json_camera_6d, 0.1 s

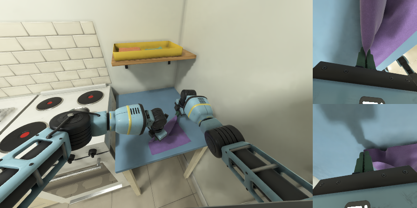R 154 81 772, -17 63 76, 28 77 -58, 2. L -1 207 634, -4 68 73, 64 58 -51, 2. Base. Head -3 40. Camera 1405, 0 -76 -64
{"right": {"position": [0.154, 0.081, 0.772], "rotation": [0.945, -0.119, 0.305, 0.282, 0.767, -0.576], "gripper": 0.002}, "left": {"position": [-0.001, 0.207, 0.634], "rotation": [0.769, -0.447, 0.456, 0.638, 0.577, -0.510], "gripper": 0.002}, "base": [0.000, 0.000, 0.000], "head": [-0.048, 0.700]}

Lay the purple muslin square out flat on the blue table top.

{"right": {"position": [0.154, 0.081, 0.773], "rotation": [0.946, -0.121, 0.300, 0.283, 0.762, -0.583], "gripper": 0.000}, "left": {"position": [-0.001, 0.207, 0.635], "rotation": [0.768, -0.443, 0.462, 0.639, 0.570, -0.517], "gripper": 0.000}, "base": [0.000, 0.000, 0.000], "head": [-0.047, 0.700]}
